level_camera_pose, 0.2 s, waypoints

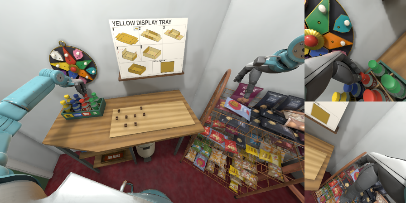R 381 257 355, 0 100 0, 26 0 96, 96, tips 15 -12 123, 21 106 124, 4 106 125. L -469 440 541, 0 100 4, 12 4 -99, 4, tips 15 -37 125, 21 -55 125, 4 -56 125. Base. Camera 595, 0 69 72, 100 0 0
R595564339500600500526500596096t500500500i500500500m500500500 L383610385500600504512504401004t500500500i500500500m500500500 B500500500

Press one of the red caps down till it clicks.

R595564340500600500526500596096 L383612385500600500512500401002t501498499i499500500m500501501
